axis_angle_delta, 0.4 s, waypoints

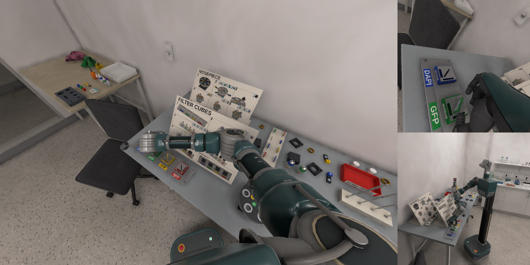R 572 112 51, 1 4 -100, 100 -4 0, 25, tips 16 19 107, 16 75 108, 6 43 74, -10 41 64, -21 39 58. Base. Head -14 51. Camera 128 -20 679, 61 -15 -78, -24 -97 0

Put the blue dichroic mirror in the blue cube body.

position: -2.4 -2.7 8.2; rotation: -0.01 -0.01 1.00 14.3; gripper: 2.5; thumb: 0.0 0.0 0.0; index: 0.0 0.0 0.0; middle: 0.0 0.0 0.0; ring: 0.0 -0.1 0.2; little: 0.0 0.1 0.2
base: 0.0 0.0 0.0
